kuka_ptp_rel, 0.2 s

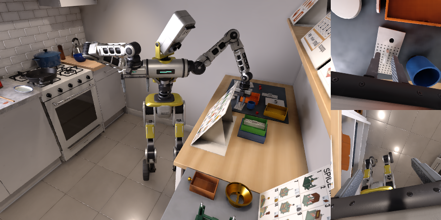R joints 137 44 -106 107 -54 97 -119, 364 -173 1185, 0 0 -100, 0 -100 0, 110. L joints 21 135 -87 116 -52 31 102, 89 560 918, 0 0 -100, 61 79 0, 26. Torso joints 429. Base. Camera 1286 -83 1632, -84 6 -53, 7 100 0

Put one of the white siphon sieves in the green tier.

L: PTP_REL {A1 -0.01, A2 -1.27, A3 -0.75, A4 -0.59, A5 -0.12, A6 -0.99, A7 0.02}
